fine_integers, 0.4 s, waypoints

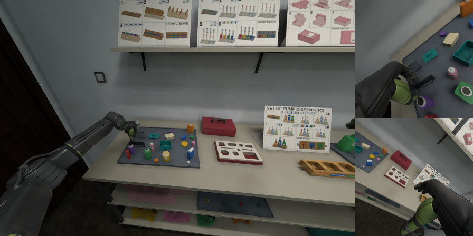R 334 -335 462, -1 0 -100, 100 0 -1, 96, tips 15 -12 123, 21 106 124, 4 106 125, -13 107 122, -28 104 102. L 642 388 119, 0 -1 -100, -100 -10 0, 17, tips 15 -31 124, 24 -63 125, 6 -63 126, -10 -40 66, -22 -39 59. Base. Head 10 30. Camera 112 15 605, 85 15 -51, 17 -99 0
33407,-33487,46245,-22188,-22172,112,9600,1493,-1207,12305,2112,10568,12423,394,10635,12532,-1255,10671,12162,-2816,10437,10222,64200,38769,11856,23246,-21057,40,1679,1516,-3076,12415,2401,-6261,12521,586,-6250,12558,-967,-4004,6576,-2153,-3924,5944,0,0,0,1711,5280

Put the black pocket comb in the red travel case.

33405,-33499,46234,-22187,-22169,109,9600,1492,-1200,12307,2112,10562,12425,393,10631,12533,-1256,10666,12164,-2816,10434,10224,67068,40778,8057,23427,-20958,118,1722,1481,-3032,12420,2406,-6278,12526,584,-6267,12566,-968,-4005,6584,-2136,-3932,5945,0,0,0,1711,5280
